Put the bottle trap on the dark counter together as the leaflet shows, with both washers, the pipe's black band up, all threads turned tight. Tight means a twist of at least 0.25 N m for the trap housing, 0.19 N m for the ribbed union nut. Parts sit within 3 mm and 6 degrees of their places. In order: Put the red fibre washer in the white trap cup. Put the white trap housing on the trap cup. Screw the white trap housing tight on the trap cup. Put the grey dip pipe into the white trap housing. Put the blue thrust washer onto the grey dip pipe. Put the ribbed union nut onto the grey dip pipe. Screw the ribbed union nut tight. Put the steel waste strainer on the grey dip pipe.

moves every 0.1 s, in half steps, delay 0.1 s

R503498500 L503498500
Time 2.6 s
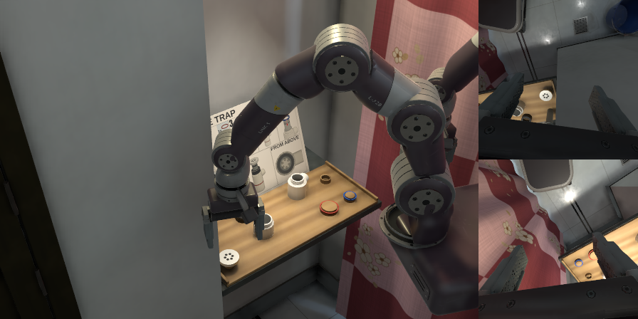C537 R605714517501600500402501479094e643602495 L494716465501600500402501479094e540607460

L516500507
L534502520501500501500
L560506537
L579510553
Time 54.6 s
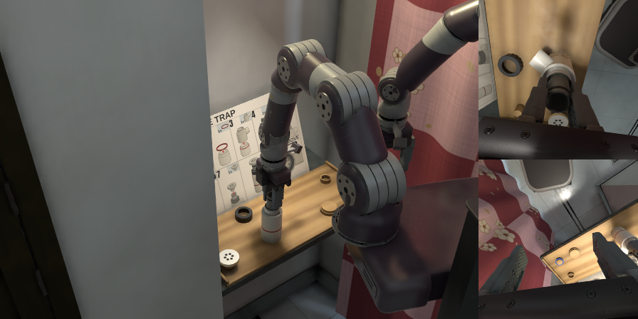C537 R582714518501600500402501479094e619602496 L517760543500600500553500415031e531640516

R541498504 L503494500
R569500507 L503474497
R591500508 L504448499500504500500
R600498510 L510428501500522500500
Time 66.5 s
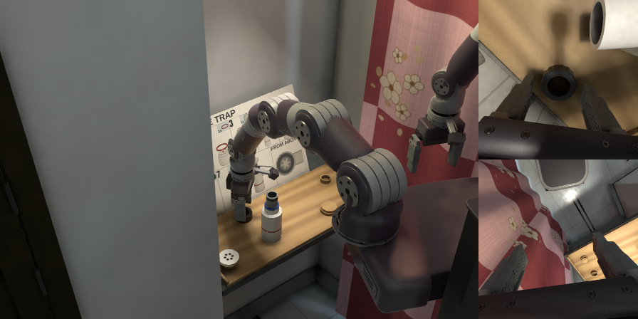C537 R612714522501600499402501479094e636597494 L497787563500600500477500403068e520676523

L504518499
L503504497501500501470
hold
L501498499500500500500
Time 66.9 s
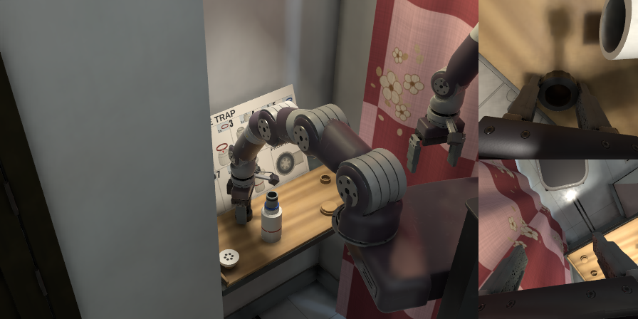C537 R612714522501600499402501479094e636597494 L497791563500600500477500403051e521681523

hold
L501494499
L501476499500494500500
L501454499500486500500
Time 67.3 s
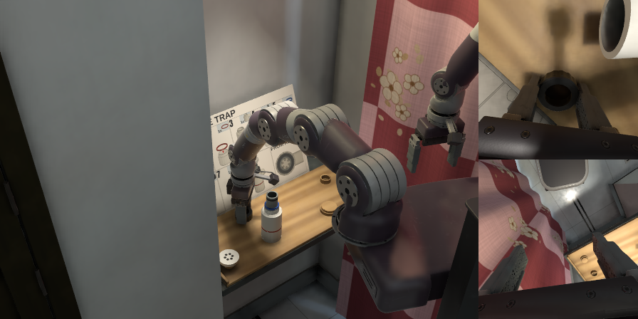C537 R612714522501600499402501479094e636597494 L497790563500600500478500402052e521681523

L503426497500466500500
L504406496500448500500
L507394493499438499500
L508392491499434499500
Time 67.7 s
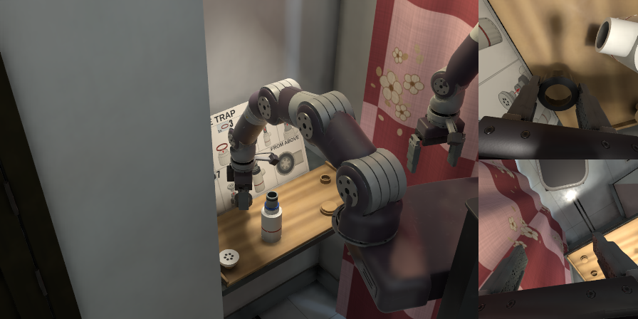C537 R612714522501600499402501479094e636597494 L498774563499600501507501400052e521666523

L510390490499430499500
L515392484499426499500
L521394479499422499500
L531402469499420499500
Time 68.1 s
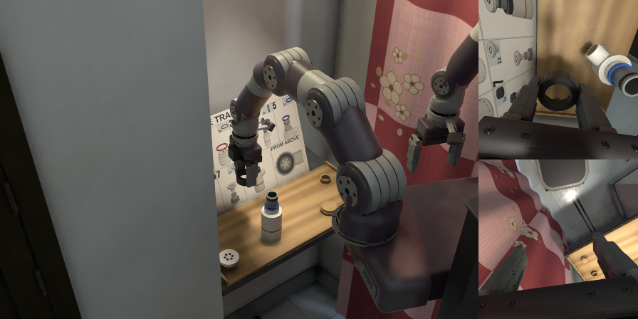C537 R612714522501600499402501479094e636597494 L500751561499600501556501417052e524646519

L548426452499420496500
L561456439500422497500
L566496433499420499500
L562528438497422497500
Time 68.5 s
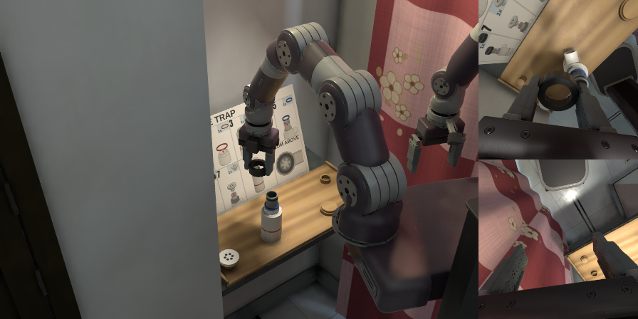C537 R612714522501600499402501479094e636597494 L510738551499600502593501463052e530628511

L541546459497436497500
L518546482499456499500
L504528493500478500500
L501508496
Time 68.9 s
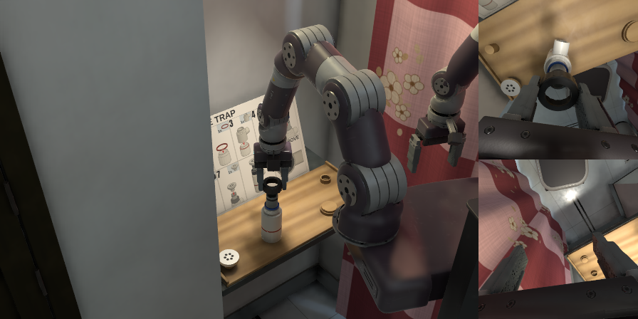C537 R612714522501600499402501479094e636597494 L517747543500600499600500504052e533629511

hold
hold
hold
hold
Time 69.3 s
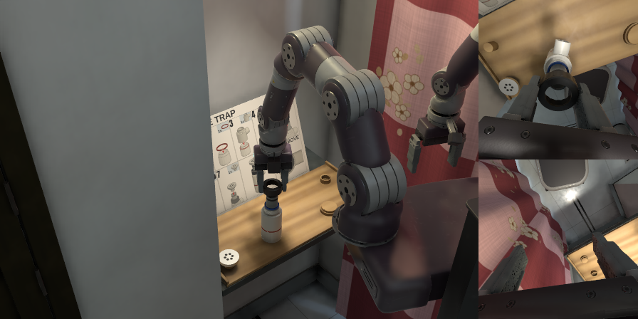C537 R612714522501600499402501479094e636597494 L517748543500600500600500505052e533630511

L501516501
L501532501
L501538499
L501534499
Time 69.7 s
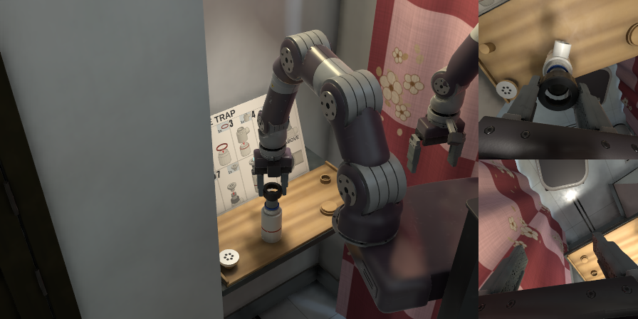C537 R612714522501600499402501479094e636597494 L517752544500600499600500505052e532633513

L501530499
L501528499
L501528499
L501528499501508501500
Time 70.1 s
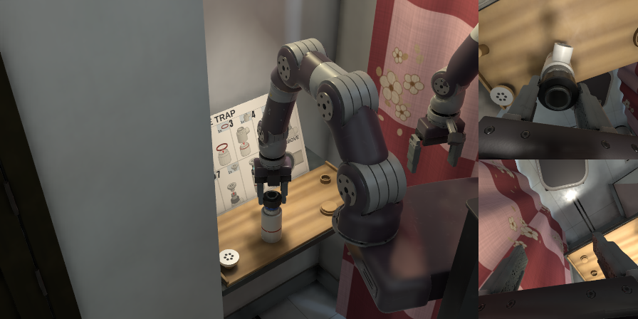C537 R612714522501600499402501479094e636597494 L517760543500600500600500505052e531639516

L501520499501550501500
L501510499500594500500
L503506497500616500500
L503508497500620500500
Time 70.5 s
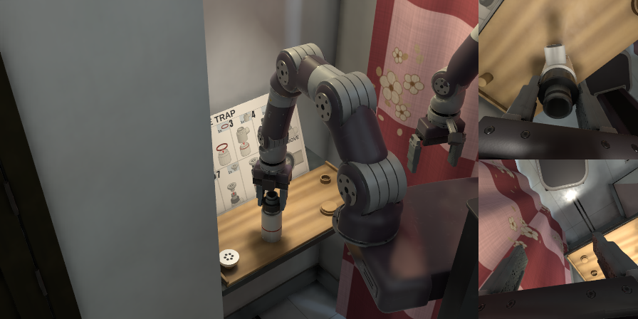C537 R612714522501600499402500479094e636597494 L517763544500600500591500459052e530642517

L500508497500620500500
L500508497500620500500
L501508499499620501500
L501508499500620503500
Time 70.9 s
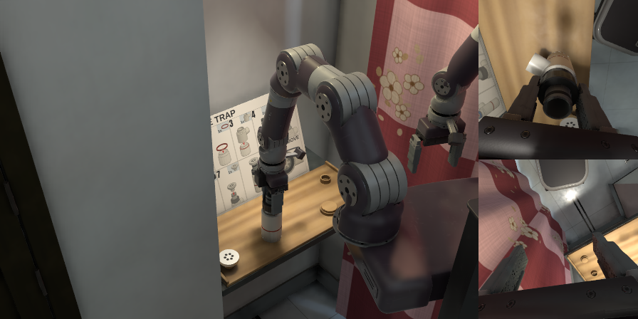C537 R612714522501600499402500479094e636597494 L517763544500600500526500403052e530642517

L500508497501620501500
L500508497500622500500
L501508499500620500500
L501508499499620501500
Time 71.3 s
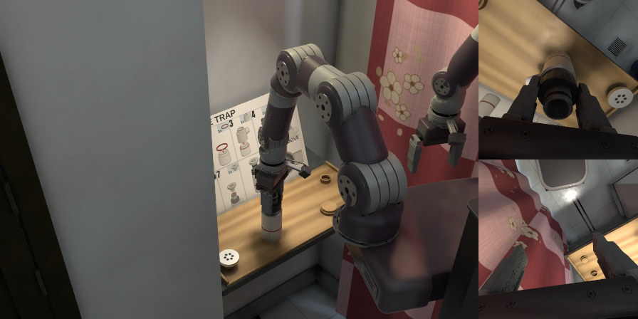C537 R612714522501600499402500479094e636597494 L517763543500600500440500420052e530642517

L501508499499620501500
L501508499500620500500
L501508499500620500500
L501508499499620501500
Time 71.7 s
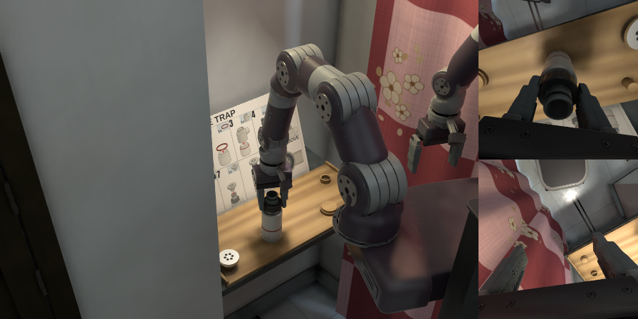C537 R612714522501600499402500479094e636597494 L517763543500600500400500496052e530643517

L501508499499622501500
L501508499500620500500
L501508499500620500500
L501508499501620501500
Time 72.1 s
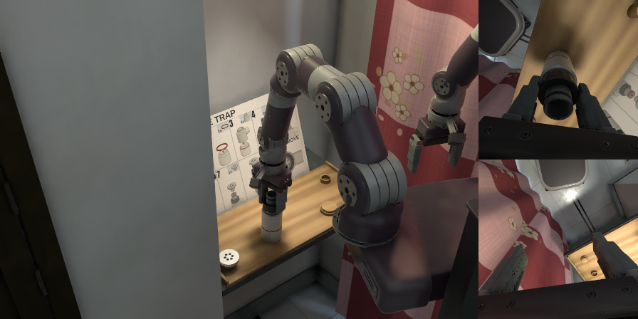C537 R612714522501600499402500479094e636597494 L517763544500600500434500575052e530643517

L501508499501622501500
L501508499501622501500
L501508499501620501500
L503506497501612501500
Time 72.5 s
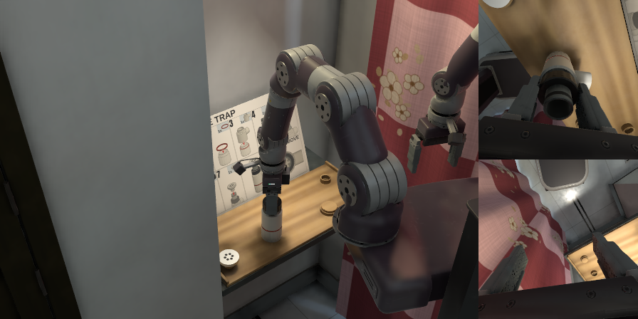C537 R612714522501600499402500479094e636597494 L517763544500600500518500598052e530643517

L503504497500570500500
L503500497500526500513
hold
L501498499
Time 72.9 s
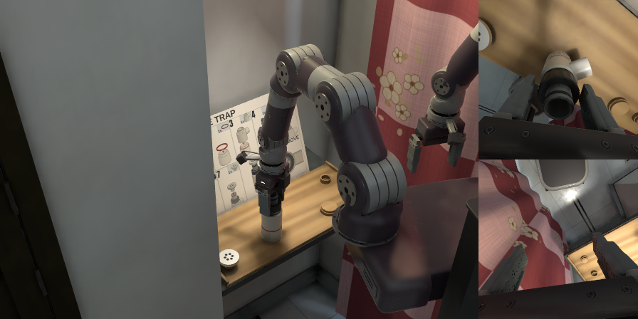C537 R612714522501600499402501479094e636597494 L517764544500600500557500582065e530643517

hold
L501496499500492500500
L501496499500452500500
L501494499500406500500
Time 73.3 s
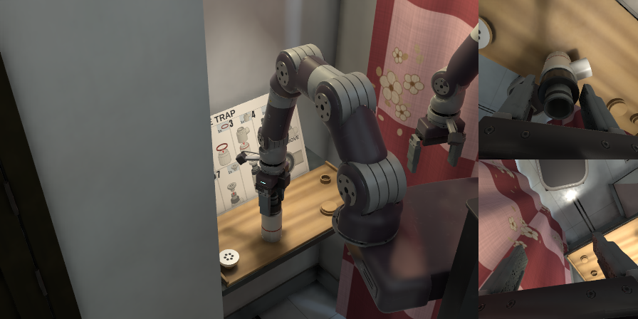C537 R612714522501600499402501479094e636597494 L517763544500600500551500586065e530643517

L501496499500384500500
L501498499500382500500
L501498499500380500500
L501498499500380500500
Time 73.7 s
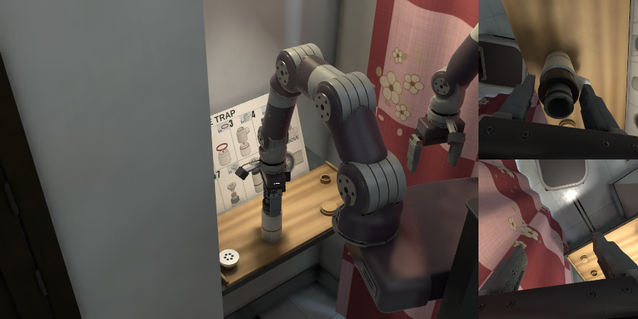C537 R612714522501600499402501479094e636597494 L517763544500600500470500595065e530642517

L501498499501380499500
L501498499501380499500
L503498497500380500500
L503498497500382500500
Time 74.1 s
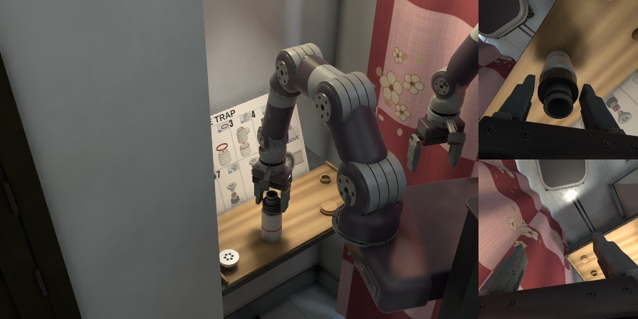C537 R612714522501600499402501479094e636597494 L517763544500600500406500535065e530642517

L501498499500382500500
L501498499500380500500
L501498499501380499500
L501498499501382499500
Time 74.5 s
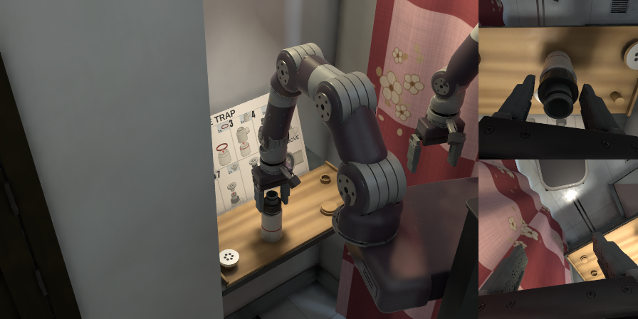C537 R612714522501600499402501479094e636597494 L517763544499600500414500449065e530642517

L501500499501382499500
L501500499501380499500
L501498499500380500500
L501498499500380500500
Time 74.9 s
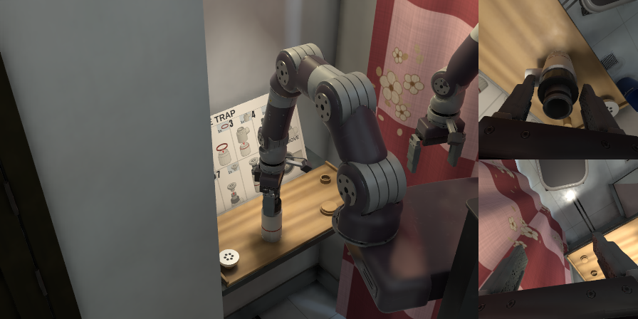C537 R612714522501600499402501479094e636597494 L517763544500600500485500401065e530642517

L503498497501382499500
L503498497501382499500
L501498499500380500500
L501498499500380500500
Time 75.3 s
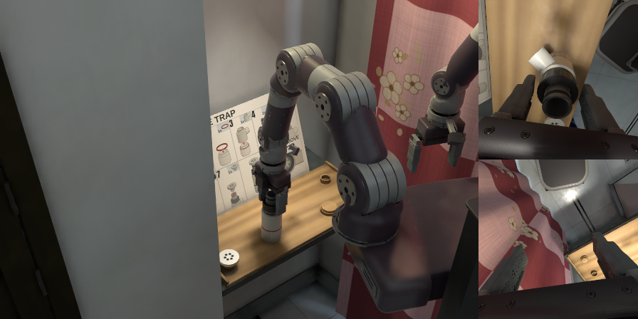C537 R612714522501600499402501479094e636597494 L517763543500600500568500426065e530642517

L501500499501382499500
L501502499501388499500
L501500499500430500500
hold
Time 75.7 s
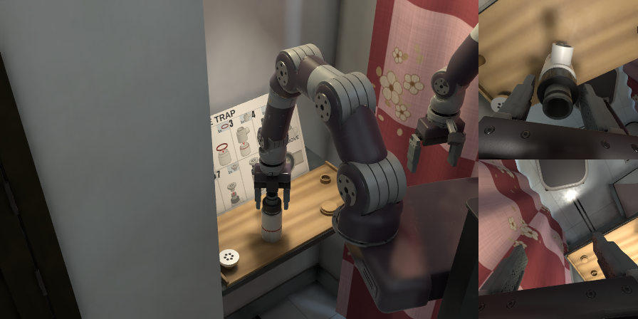C537 R612714522501600499402501479094e636597494 L517764543501600500600499500065e530643517

hold
L501498499500500500500
hold
L500498500
L499496501501500501473
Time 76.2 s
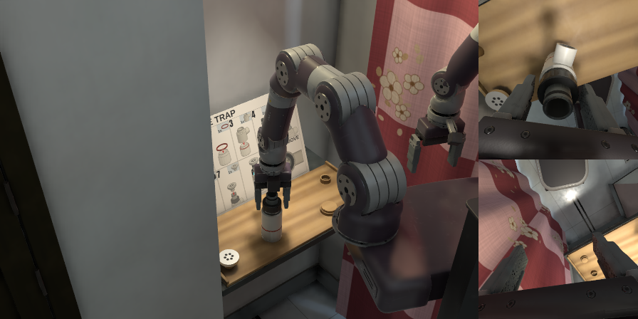C537 R612714522501600499402501479094e636597494 L517763544500600500600500505065e530643517

hold
hold
hold
L501498499500508500500
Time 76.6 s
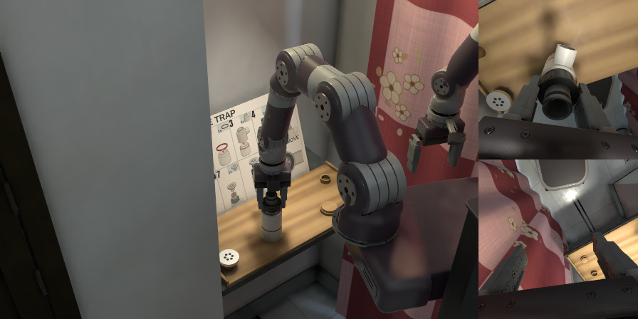C537 R612714522501600499402501479094e636597494 L517763544500600500600500505051e530642517

L501500499500550500500
L503504500500594500500
L503506500500616500500
L501506499500620500500
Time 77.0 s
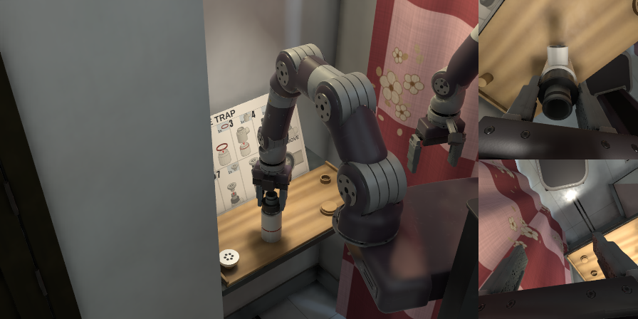C537 R612714522501600499402500479094e636597494 L517763544500600500591500459051e530643517

L500506500500620500500
L500506500499620501500
L500506500500620503500
L500506500501620501500
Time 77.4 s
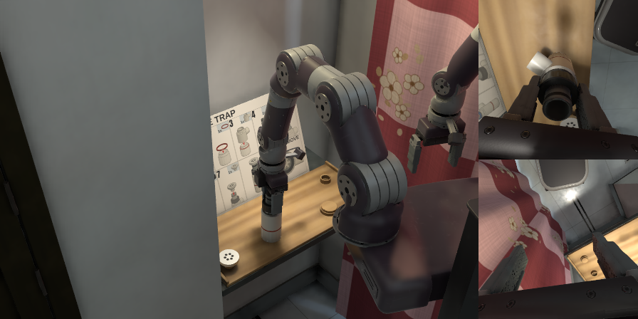C537 R612714522501600499402500479094e636597494 L517763544500600500526500403051e530643517

L499506501500622500500
L499506501500620500500
L501506501501620501500
L501508501501620501500
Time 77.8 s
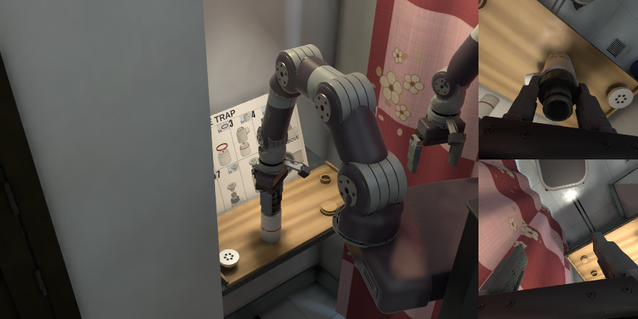C537 R612714522501600499402500479094e636597494 L517763544500600499441500420051e530643517

L501506501501620501500
L501508501500620500500
L501508501500620500500
L501508499500620500500
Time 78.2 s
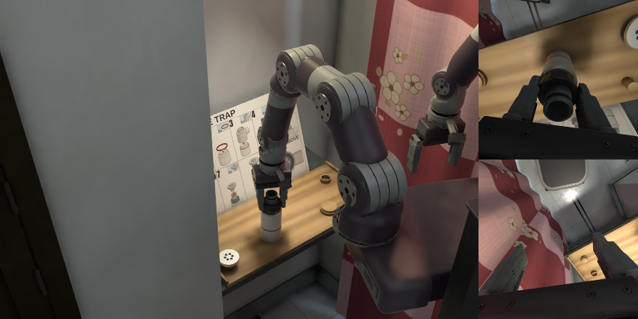C537 R612714522501600499402500479094e636597494 L517763544500600500400500496051e530643517

L501508499501620501500
L501508499501620501500
L503508500500620500500
L503508500499622501500
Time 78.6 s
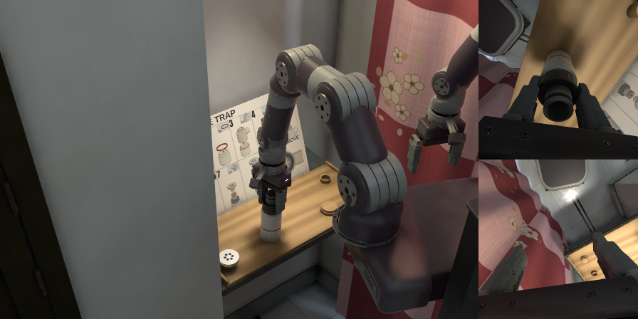C537 R612714522501600499402500479094e636597494 L517764544500600500434500575051e530643517

L501508499501620501500
L501508499501620501500
L503508497501620501500
L503506497501612501500
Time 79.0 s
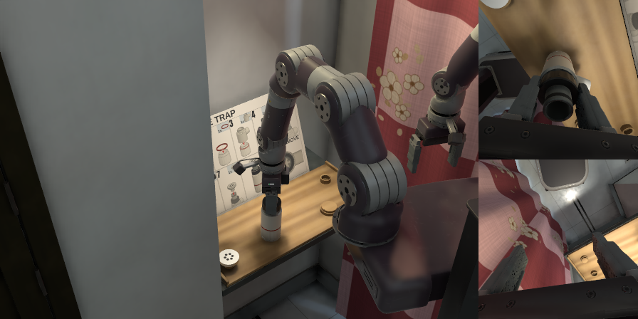C537 R612714522501600499402500479094e636597494 L517764544500600500518500598051e530643517

L503504497500570500500
L503500497500526500514
hold
hold
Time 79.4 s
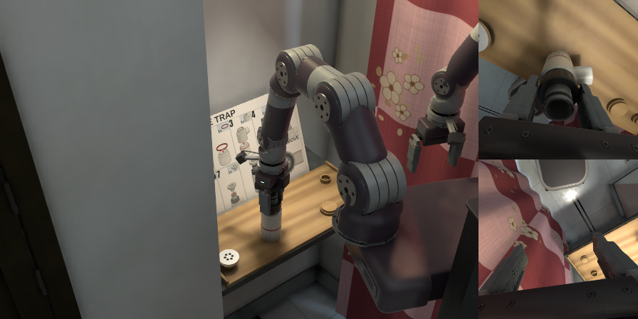C537 R612714522501600499402501479094e636597494 L517764544500600500557500582065e530643517

L501496499
L501496499500492500500
L501496499500452500500
L501496499500406500500
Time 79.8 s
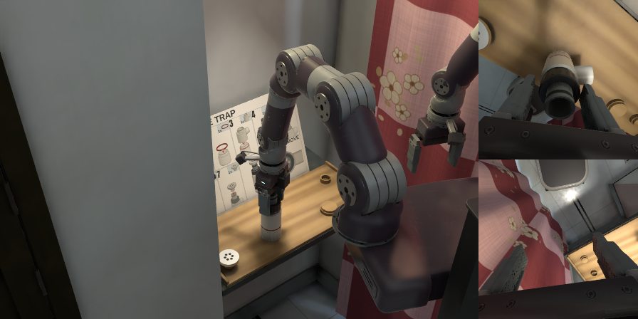C537 R612714522501600499402501479094e636597494 L517764544500600500551500586065e530643517

L501496499500384500500
L501496499500380500500
L501498499500380500500
L501498499500382500500
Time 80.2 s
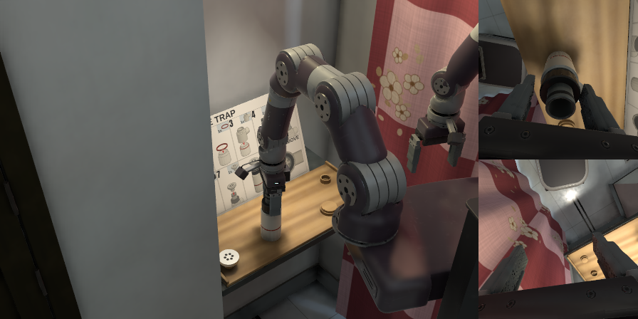C537 R612714522501600499402501479094e636597494 L517763544500600500469500595065e530643517

L501498499500382500500
L501498499501380499500
L501498499501380499500
L501498499500382500500
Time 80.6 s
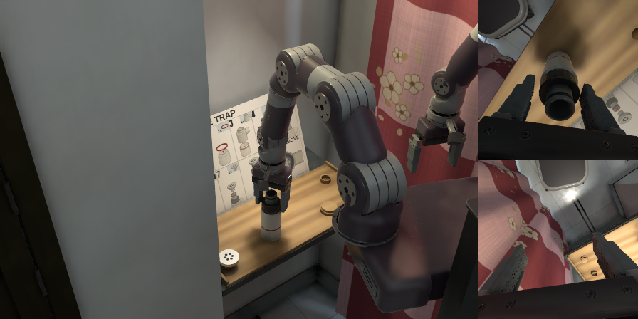C537 R612714522501600499402501479094e636597494 L517763544500600500406500535065e530643517

L501498499500382500500
L503498497500380500500
L503498497500380500500
L501498499501382499500
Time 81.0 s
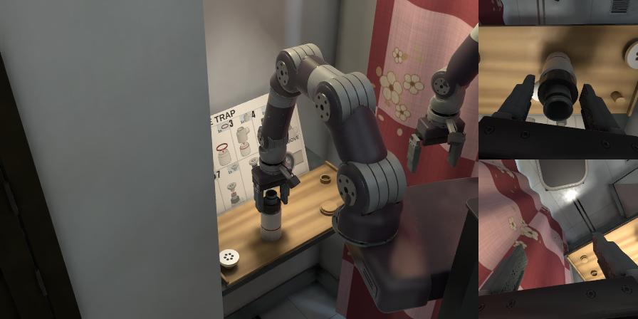C537 R612714522501600499402501479094e636597494 L517763544500600500414500449065e530642517

L501498499501382499500
L501498499501382499500
L501498499500380500500
L501498499500380500500
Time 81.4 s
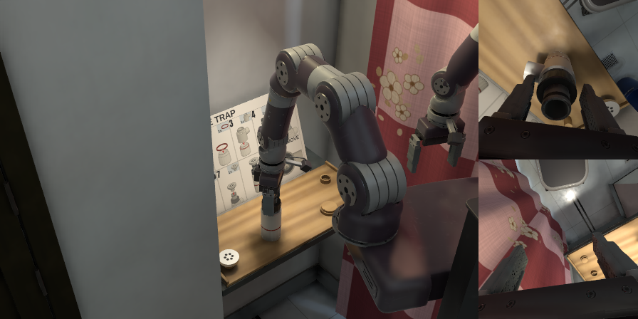C537 R612714522501600499402501479094e636597494 L517763544500600500485500401065e530642517

L501498499501380499500
L501498499501382499500
L501498499500382500500
L501500499500380500500
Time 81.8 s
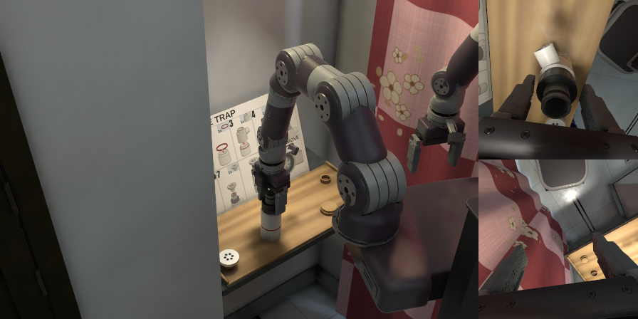C537 R612714522501600499402501479094e636597494 L517763544500600500568500426065e530642517

L501500499500380500500
L501502499500390500500
L501500499501430501500
L503500497501474501500
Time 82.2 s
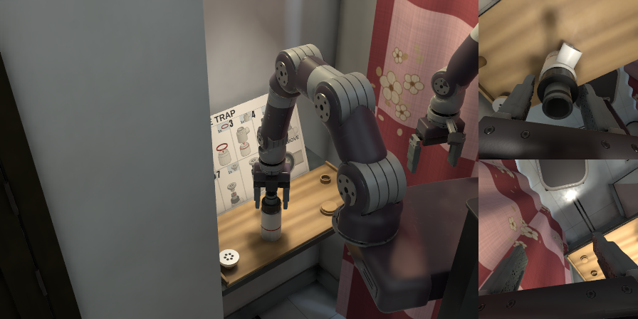C537 R612714522501600499402501479094e636597494 L517764544500600500600500500065e530643517

L503498497
hold
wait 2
L499498501
L497498506500500500473
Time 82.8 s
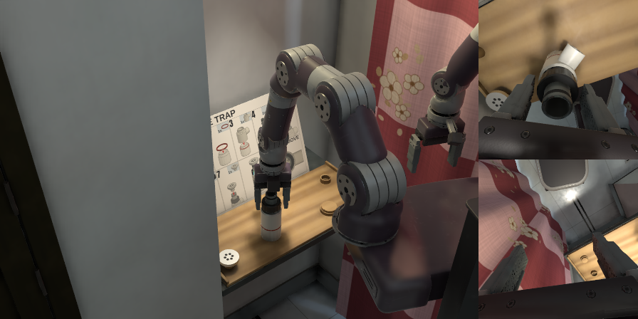C537 R612714522501600499402501479094e636597494 L517764544500600500600500505065e530643517

hold
hold
hold
L501498499500508500500
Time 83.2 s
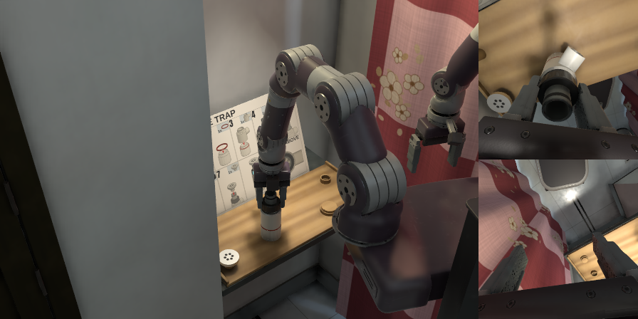C537 R612714522501600499402501479094e636597494 L516764545500600500600500505051e530643518

L501502499500550500500
L501504499500596500500
L501506499500616500500
L501506499500620500500
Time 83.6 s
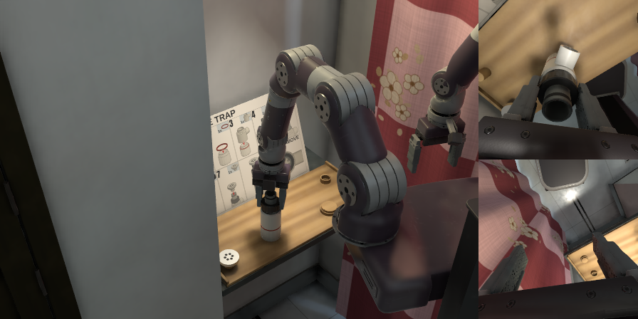C537 R612714522501600499402500479094e636597494 L516764545500600500595500469051e530643518

L501508499500620500500
L499508499500620500500
L499508499500620500500
L500508500500620500500
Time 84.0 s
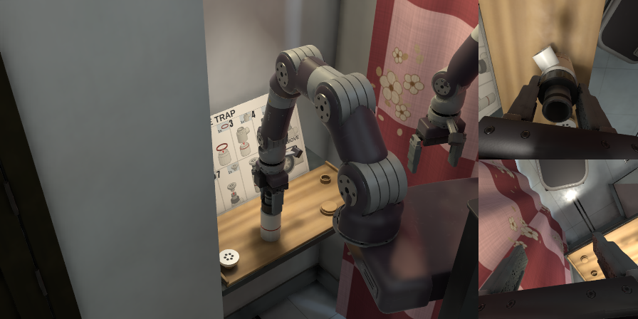C537 R612714522501600499402500479094e636597494 L517764545500600500536500407051e530644518

L500508500500620503500
L499508501501620501500
L500508500500620500500
L500508500500620500500
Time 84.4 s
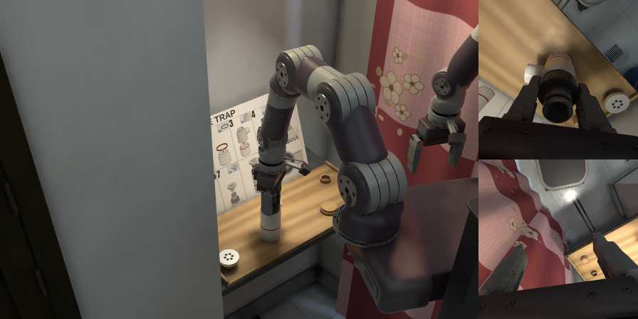C537 R612714522501600499402500479094e636597494 L517764545500600500450500413051e530644518

L500508500501622501500
L500508500501620501500
L501508501501620501500
L501508501499620501500
